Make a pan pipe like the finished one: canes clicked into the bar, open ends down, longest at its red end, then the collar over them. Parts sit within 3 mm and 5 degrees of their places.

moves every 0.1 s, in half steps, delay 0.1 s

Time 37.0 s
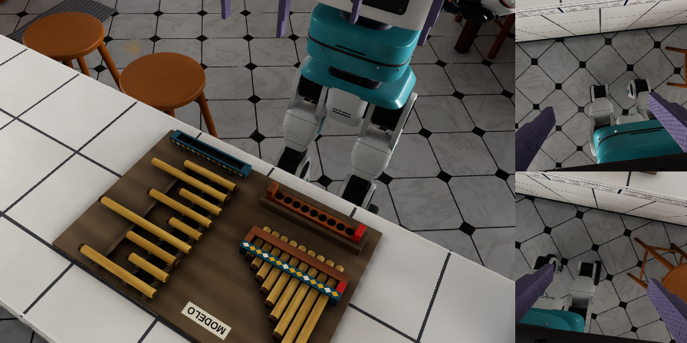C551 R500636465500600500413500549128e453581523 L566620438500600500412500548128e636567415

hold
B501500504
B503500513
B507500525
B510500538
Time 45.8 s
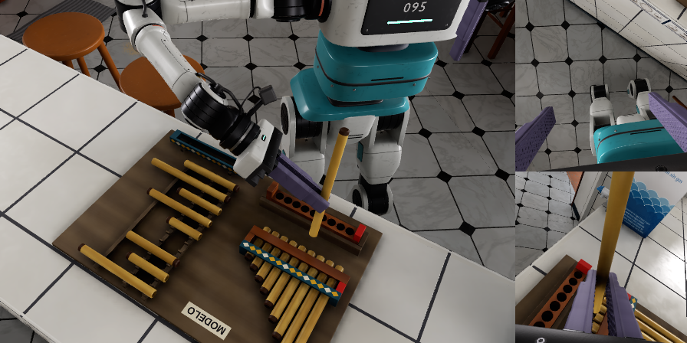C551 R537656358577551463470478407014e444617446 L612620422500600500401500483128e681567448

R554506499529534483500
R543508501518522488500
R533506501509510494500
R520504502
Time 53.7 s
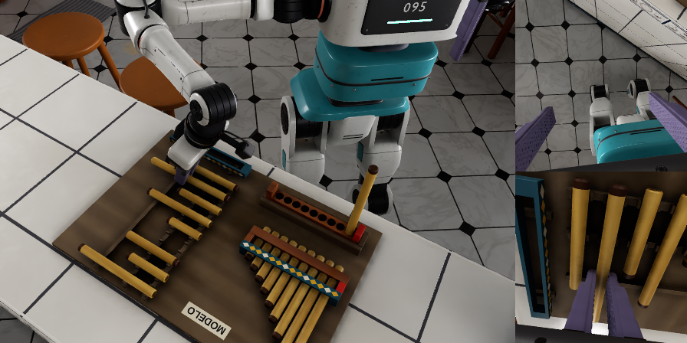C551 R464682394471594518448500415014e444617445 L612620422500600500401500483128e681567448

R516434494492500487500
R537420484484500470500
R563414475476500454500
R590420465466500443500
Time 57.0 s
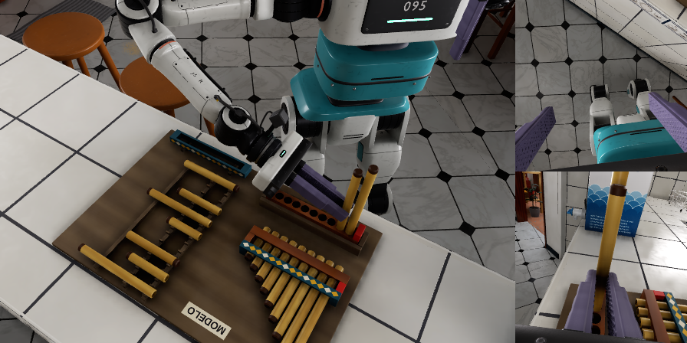C551 R546666361581532451448499415015e443619446 L612620422500600500401500483128e681567448

R498514499
R498502499
R498496499
R500492500
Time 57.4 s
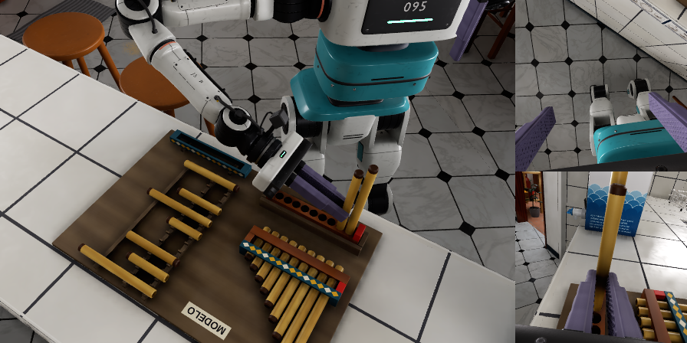C551 R546666361580534451448500415014e443619446 L612620422500600500401500483128e681567448

hold
hold
R498500499
hold
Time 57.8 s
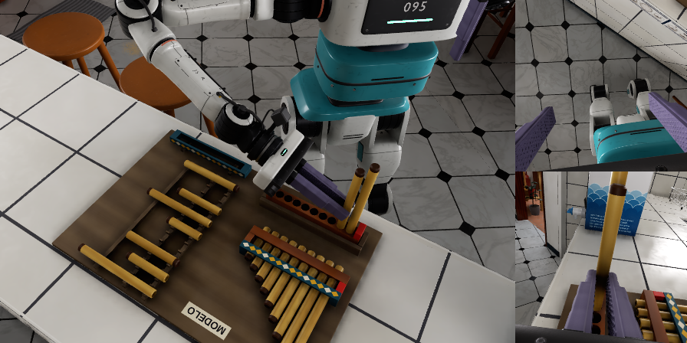C551 R546665361580534451448500415014e443619446 L612620422500600500401500483128e681567448

hold
hold
R500506500
R500510500500500500510
R500508500500500500509
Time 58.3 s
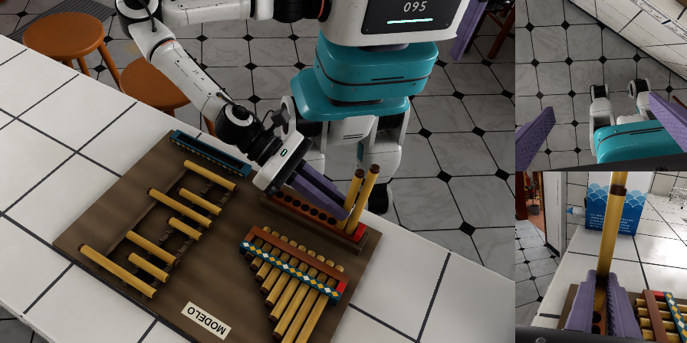C551 R546666361580534451448500415014e443619446 L612620422500600500401500483128e681567448

hold
hold
hold
hold
R497500501
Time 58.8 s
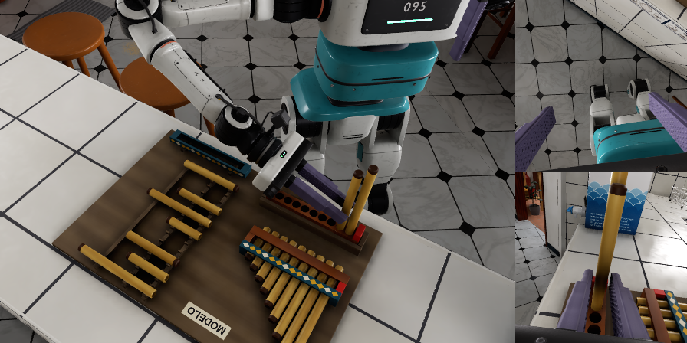C551 R546667361580534451448500415023e443619446 L612620422500600500401500483128e681567448

R491494506
R479488512
R467482516
R454478514497498501500
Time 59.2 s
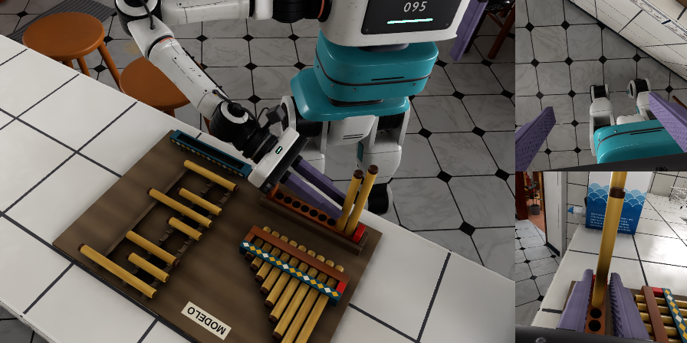C551 R541664363580534451448500415023e442620452 L612620422500600500401500483128e681567448

R449486507490488508500
R447496495481478514500
R438502484469464520500
R427508479456452528500
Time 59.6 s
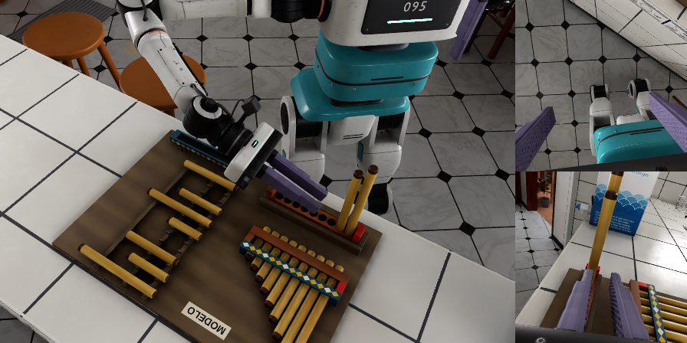C551 R529663362584536459463483409023e441621456 L612620422500600500401500483128e681567448

R412512473446440536500
R398514469440434541500
R386514465437430542500
R377518464436430543500
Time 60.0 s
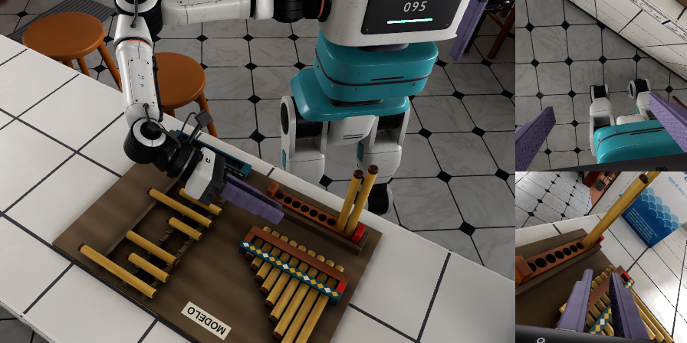C551 R507665356585549482517441421023e445617442 L612620422500600500401500483128e681567448

R373522462436430543500e543476409
R373524462436430543500e550478413
R373522462435430545500e553484415
R377524464435430545500
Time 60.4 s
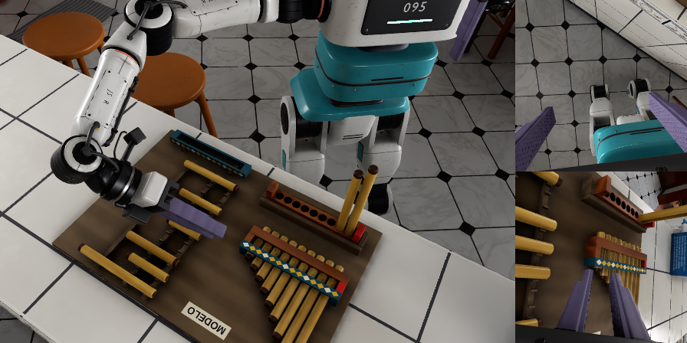C551 R479669348571570495567430477023e455613422 L612620422500600500401500483128e681567448

R386522465438430545500
R396520467438430545500
R408518471437430546500
R419516473438432545500
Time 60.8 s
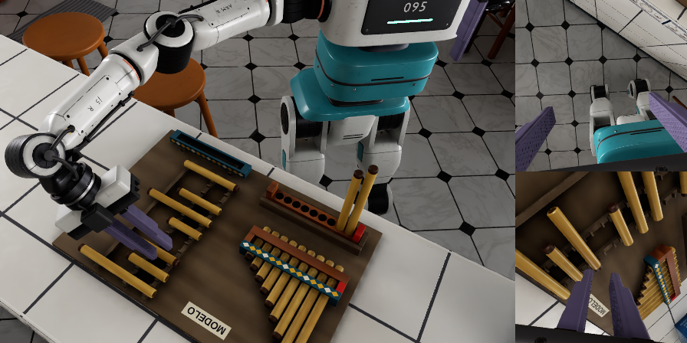C551 R457673342548587490580461545023e461612415 L612620422500600500401500483128e681567448

R431512477441438540500
R444510479450446534500
R459508486462458527500
R472506491473470518500
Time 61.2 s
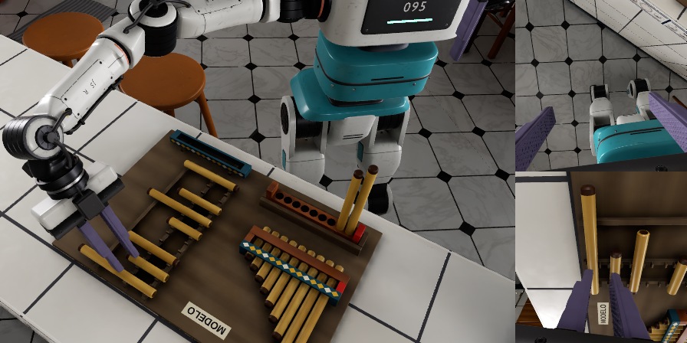C551 R444675338533591473558503581023e453612425 L612620422500600500401500483128e681567448

R485504494483484510500
R492502497492494504500
R498500499
hold
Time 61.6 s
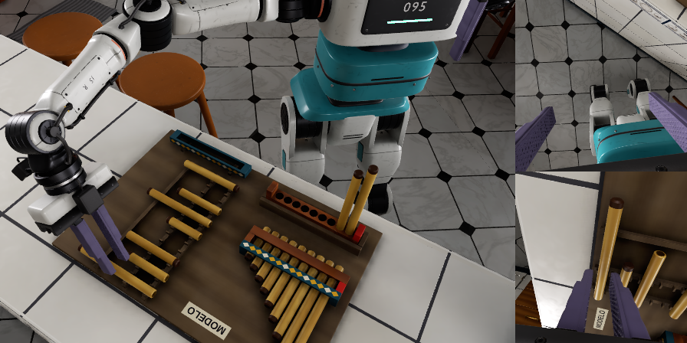C551 R442676337530590468551513585023e451612428 L612620422500600500401500483128e681567448

hold
R500512500
R500522500
R500530500
R500532500
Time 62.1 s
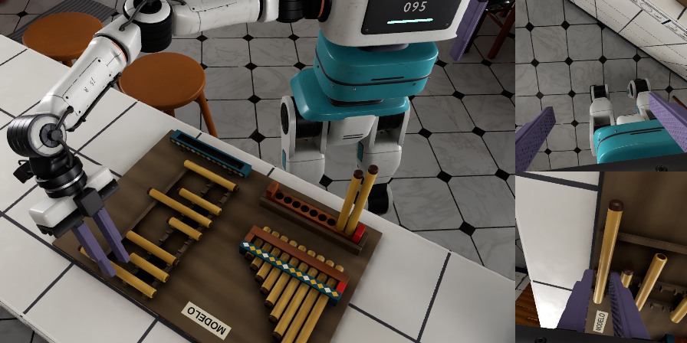C551 R442679337531590468552512585023e451614427 L612620422500600500401500483128e681567448

R498526499
R500516500
R500508500
hold
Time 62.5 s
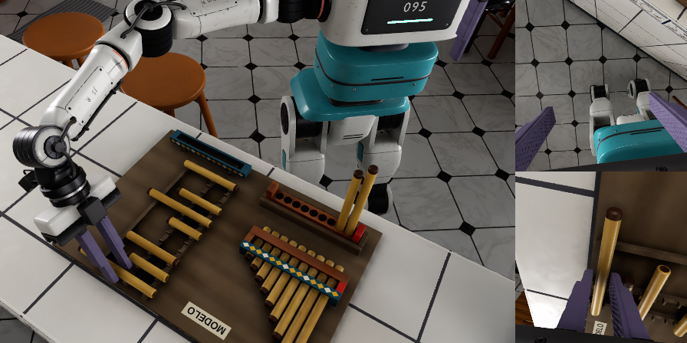C551 R442684337531590468552512585023e452615427 L612620422500600500401500483128e681567448

hold
R500500500500500500477
hold
hold
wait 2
